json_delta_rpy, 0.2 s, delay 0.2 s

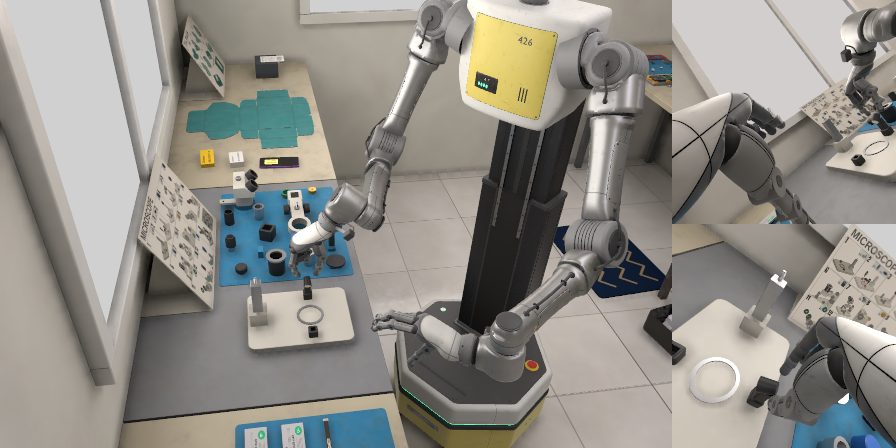R 608 -208 855, 2 4 -100, 78 -62 0, 18, tips 15 27 134, 16 75 136, 7 48 71, -11 45 64. L 672 157 927, 30 -68 -67, -27 61 -74, 104, tips 9 10 133, 25 -112 135, 6 -113 135, -11 -113 131. Base. Camera 1396 696 1891, -57 -57 -59, -71 70 1

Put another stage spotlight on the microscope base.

{"right": {"position": {"x": -38.0, "y": -22.9, "z": 5.9}, "rotation": {"roll": -0.5, "pitch": 0.0, "yaw": 0.4}, "grip": 0.24, "middle": {"middle_x": 0.0, "middle_y": -0.9, "middle_z": 2.1}, "ring": {"ring_x": 0.0, "ring_y": -0.2, "ring_z": 1.6}}, "left": {"position": {"x": -0.4, "y": -0.5, "z": 0.4}}}
